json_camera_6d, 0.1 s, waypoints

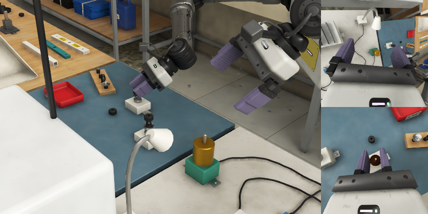R -72 -57 1274, -79 60 9, -37 -60 71, 27. L 126 -41 718, -69 60 41, -31 -76 58, 94. Base. Camera 1490, 1 -85 -52
{"right": {"position": [-0.072, -0.057, 1.274], "rotation": [-0.482, -0.530, -0.697, -0.372, -0.597, 0.711], "gripper": 0.027}, "left": {"position": [0.126, -0.041, 0.718], "rotation": [-0.652, -0.270, -0.709, -0.313, -0.756, 0.575], "gripper": 0.094}, "base": [0.000, 0.000, 0.000]}

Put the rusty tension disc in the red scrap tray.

{"right": {"position": [-0.071, -0.066, 1.269], "rotation": [-0.483, -0.538, -0.691, -0.373, -0.588, 0.718], "gripper": 0.023}, "left": {"position": [0.126, -0.041, 0.718], "rotation": [-0.652, -0.270, -0.709, -0.313, -0.756, 0.575], "gripper": 0.094}, "base": [0.000, 0.000, -0.001]}
